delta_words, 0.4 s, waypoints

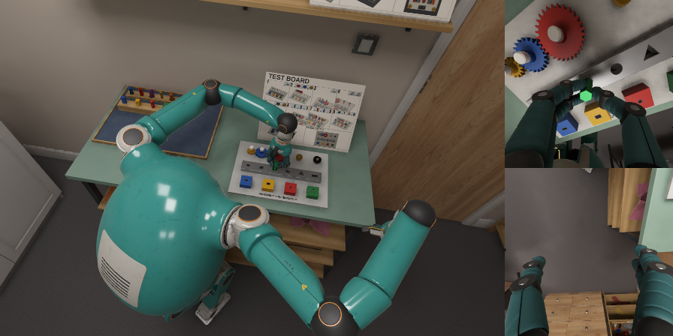R 400 811 314, 0 100 0, 17 0 99, 126, tips 0 -75 146, 12 74 147, -12 74 147. L 149 950 735, -3 100 2, 76 4 -64, 6, tips 0 11 145, 12 -12 146, -12 -12 146. Base. Camera 1824, 4 80 60, 100 -5 0

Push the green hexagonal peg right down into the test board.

R right 0i500500500m500500500 L down 12 close 6t500489495i500510496m500508497 B500500500
